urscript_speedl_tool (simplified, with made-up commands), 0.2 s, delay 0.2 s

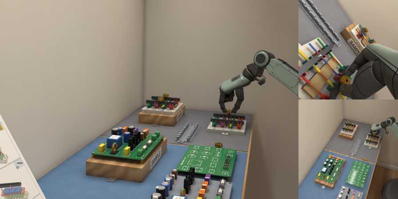R 359 398 1694, 2 97 25, -99 -2 17, 10, tips 20 36 148, 21 76 150, 8 54 76, -14 51 68. Base. Camera 1320, 0 21 98, 100 -2 0

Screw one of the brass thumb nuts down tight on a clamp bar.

speedl(in_tool([0.002, -0.001, 0.003, 0.00, 0.00, 0.00]), a=5)
rq_move(255)
set_thumb([0.000, 0.000, 0.000])
set_index([0.000, -0.005, -0.001])
set_middle([0.000, 0.000, 0.000])
set_ring([0.000, 0.000, 0.000])
set_base([0.000, 0.000, 0.00])
